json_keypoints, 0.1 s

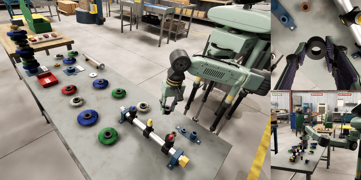R 724 117 140, 0 0 -100, 91 -41 0, 36. Base. Camera 1126 441 617, -44 -66 -61, -85 52 5
{"arm": {"points": [724.9, 117.3, 259.8, 698.9, 128.2, 139.9, 749.9, 105.6, 139.8]}, "base": [0.0, 0.0, 0.000]}

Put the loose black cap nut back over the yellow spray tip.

{"arm": {"points": [741.3, 118.5, 275.8, 718.1, 124.1, 155.9, 763.6, 112.0, 155.8]}}
